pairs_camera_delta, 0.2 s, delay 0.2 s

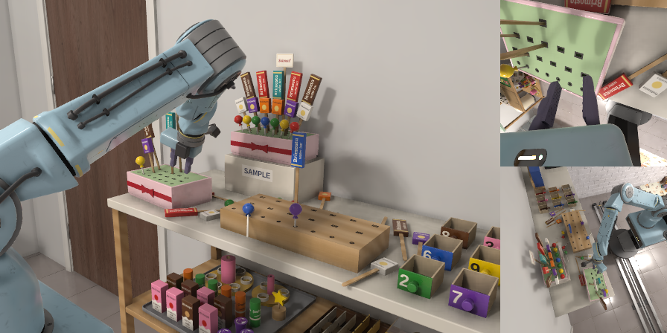R -170 4 1131, -22 78 58, 88 42 -24, 33. Base. Camera 391, 1 -97 -25

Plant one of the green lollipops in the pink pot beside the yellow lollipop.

position x=+73 y=+8 z=-6 rotation rx=-7.9 ry=-23.7 rz=-17.5 | base forward=+0 left=+0 turn_left=+0.0
